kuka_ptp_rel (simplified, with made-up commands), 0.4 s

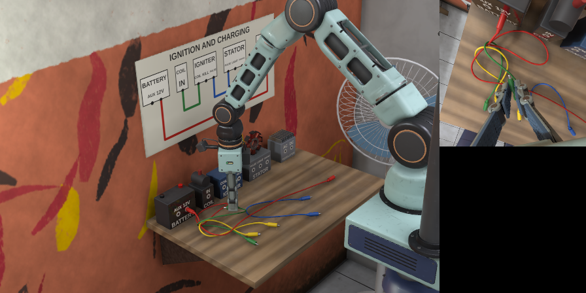R joints -2 45 8 103 -11 33 -22, 516 73 72, 0 0 -100, 64 -77 0, 10. Torso joints 412. Base. Camera -481 1093 986, 63 -62 -46, -72 -70 -5

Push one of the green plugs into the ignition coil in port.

PTP_REL {A1 -3.38, A2 3.44, A3 -7.30, A4 -4.43, A5 9.89, A6 0.21, A7 22.12}
GRIP(0.0)
